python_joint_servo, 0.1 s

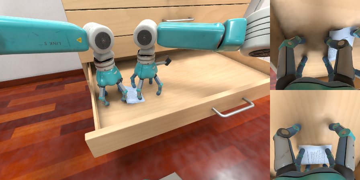R joints 62 42 -50 98 50 -92 -74, 504 -202 298, 0 -6 -100, -66 75 -4, 92, tips 0 -52 123, 53 0 123, 0 53 123, -53 0 124. L joints 89 10 -75 64 -116 74 25, 507 -69 300, -1 -9 -100, 67 -74 6, 66, tips 0 39 123, 40 0 123, 0 -40 123, -40 0 123. Torso joints 17. Camera 163 -29 607, 72 -27 -64, -34 -94 0
right.servo_j([1.077, 0.737, -0.868, 1.706, 0.873, -1.610, -1.286])
right.gripper.move(0.092)
right.move_thumb(0.000, -0.052, 0.123)
right.move_index(0.053, 0.000, 0.123)
right.move_middle(0.000, 0.053, 0.123)
right.move_ring(-0.053, 0.000, 0.124)
left.servo_j([1.560, 0.176, -1.306, 1.118, -2.019, 1.293, 0.443])
left.gripper.move(0.066)
left.move_thumb(0.000, 0.039, 0.123)
left.move_index(0.040, 0.000, 0.123)
left.move_middle(0.000, -0.040, 0.123)
left.move_ring(-0.040, 0.000, 0.123)
torso.move(0.017)

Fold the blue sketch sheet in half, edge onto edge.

right.servo_j([1.078, 0.734, -0.872, 1.697, 0.869, -1.609, -1.287])
right.gripper.move(0.091)
right.move_thumb(0.000, -0.053, 0.123)
right.move_middle(0.000, 0.052, 0.124)
right.move_ring(-0.053, 0.000, 0.123)
left.servo_j([1.567, 0.155, -1.305, 1.093, -2.016, 1.290, 0.437])
left.move_thumb(0.000, 0.040, 0.123)
left.move_index(0.039, 0.000, 0.123)
